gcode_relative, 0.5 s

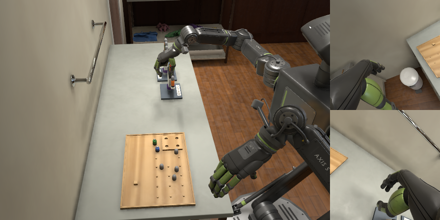R 421 -539 224, 1 -1 -100, 95 -31 2, 31, tips 15 24 124, 24 70 126, 7 70 125, -10 40 66, -21 39 60. L 456 223 336, 0 0 -100, -100 0 0, 96, tips 15 12 123, 21 -106 124, 4 -106 125, -13 -107 122, -28 -104 102. Base. Camera 758 646 949, -21 -76 -61, -96 28 -1

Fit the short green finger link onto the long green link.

T1 G91 G1 X53.0 Y103.9 Z-34.3 A0.2 B0.5 C-0.1 S30.7
T2 G91 G1 X0.8 Y0.2 Z-0.3
